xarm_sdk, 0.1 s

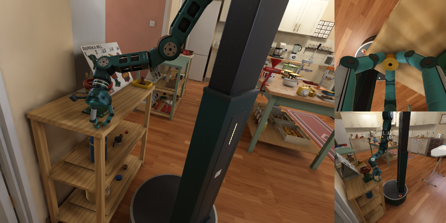R 245 354 17, 0 0 -100, 66 -75 0, 22, tips 0 -19 152, 17 10 152, -17 10 152. Base. Camera -400 632 438, 62 -66 -43, -67 -73 15
arm.set_servo_cartesian([244.9, 354.2, 16.7, 179.9, -0.2, 41.0])
arm.set_gripper_position(126)
arm.move_thumb(0.0, -19.1, 151.5)
arm.move_index(16.8, 9.7, 151.7)
arm.move_middle(-16.6, 9.6, 151.8)
base.move(0.0, 0.0, 0.0)

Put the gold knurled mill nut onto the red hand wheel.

arm.set_servo_cartesian([245.0, 354.3, 17.0, 179.9, -0.2, 41.0])
arm.set_gripper_position(41)
arm.move_thumb(0.0, -7.3, 145.6)
arm.move_index(-0.1, -0.2, 142.3)
arm.move_middle(0.3, -0.3, 142.3)
base.move(0.1, 0.0, 0.0)
